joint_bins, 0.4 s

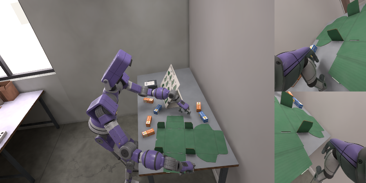R joints 54 31 -5 59 55 -60 -47, 607 -368 30, 10 -2 -99, 88 47 8, 30, tips 16 16 107, 16 77 107, 6 43 74, -10 40 66. L joints 53 28 -27 77 43 -55 -15, 608 207 29, 10 2 -99, -88 48 -8, 30, tips 16 -16 107, 16 -78 108, 6 -44 74, -10 -40 66. Torso joints 467. Base. Camera 591 -1043 1226, -24 78 -58, 97 18 -17

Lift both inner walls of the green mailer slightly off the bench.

123 125 125 129 120 141 126 80 128 128 128 128 128 128 128 128 128 128 128 128 124 125 125 125 111 138 132 81 128 128 128 128 128 128 128 128 128 128 128 128 128 128 128 128
